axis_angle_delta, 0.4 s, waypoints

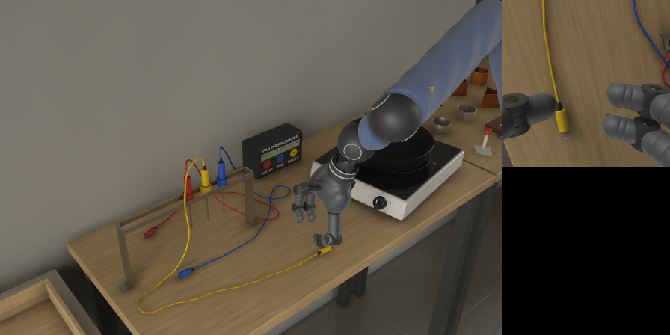R 574 -71 935, 34 3 -94, 78 -57 26, 40, tips 0 -36 162, 15 26 160, -15 25 160. Base. Camera 127 800 1727, 48 -69 -54, -83 -56 -1

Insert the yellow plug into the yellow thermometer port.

position: -2.7 -1.0 -4.4; rotation: -0.17 0.80 0.57 22.5; gripper: 2.7; thumb: 0.0 1.2 -0.3; index: 0.0 -0.4 0.0; middle: 0.0 -0.2 0.0
base: 0.0 0.0 0.0
